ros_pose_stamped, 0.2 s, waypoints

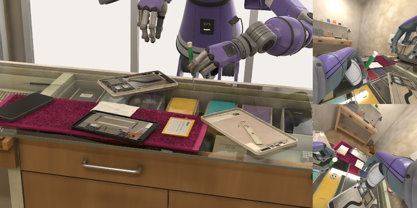R 632 -87 165, 6 -1 -100, 97 -22 6, 36, tips 15 21 124, 24 72 125, 6 73 125, -10 41 66. L 672 22 87, 6 -78 -63, -93 18 -31, 0, tips 18 -35 106, 18 -57 108, 7 -44 63, -10 -42 56. Camera 1964 187 538, -90 -18 -39, -20 98 2
right_pose: {position: {x: 0.6325, y: -0.0874, z: 0.1650}, orientation: {x: 0.781, y: 0.624, z: 0.022, w: 0.024}}
right_gripper: {position: 0.0361}
right_thumb: {thumb_x: 0.0150, thumb_y: 0.0214, thumb_z: 0.1244}
right_index: {index_x: 0.0237, index_y: 0.0721, index_z: 0.1251}
right_middle: {middle_x: 0.0060, middle_y: 0.0727, middle_z: 0.1254}
right_ring: {ring_x: -0.0103, ring_y: 0.0406, ring_z: 0.0657}
left_pose: {position: {x: 0.6720, y: 0.0215, z: 0.0868}, orientation: {x: 0.522, y: -0.736, z: 0.369, w: 0.224}}
left_gripper: {position: 0.0004}
left_thumb: {thumb_x: 0.0176, thumb_y: -0.0351, thumb_z: 0.1059}
left_index: {index_x: 0.0184, index_y: -0.0566, index_z: 0.1079}
left_middle: {middle_x: 0.0068, middle_y: -0.0445, middle_z: 0.0628}
left_ring: {ring_x: -0.0099, ring_y: -0.0424, ring_z: 0.0558}

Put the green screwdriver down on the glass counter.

right_pose: {position: {x: 0.6210, y: -0.1430, z: 0.1430}, orientation: {x: 0.854, y: 0.519, z: 0.017, w: 0.025}}
right_gripper: {position: 0.0369}
right_thumb: {thumb_x: 0.0147, thumb_y: 0.0204, thumb_z: 0.1245}
right_index: {index_x: 0.0234, index_y: 0.0728, index_z: 0.1249}
right_middle: {middle_x: 0.0060, middle_y: 0.0732, middle_z: 0.1252}
right_ring: {ring_x: -0.0103, ring_y: 0.0406, ring_z: 0.0658}
left_pose: {position: {x: 0.6797, y: 0.0184, z: 0.0773}, orientation: {x: 0.430, y: -0.824, z: 0.338, w: 0.150}}
left_gripper: {position: 0.0006}
left_thumb: {thumb_x: 0.0185, thumb_y: -0.0420, thumb_z: 0.1027}
left_index: {index_x: 0.0195, index_y: -0.0489, index_z: 0.1037}
left_middle: {middle_x: 0.0068, middle_y: -0.0435, middle_z: 0.0640}
left_ring: {ring_x: -0.0099, ring_y: -0.0424, ring_z: 0.0557}
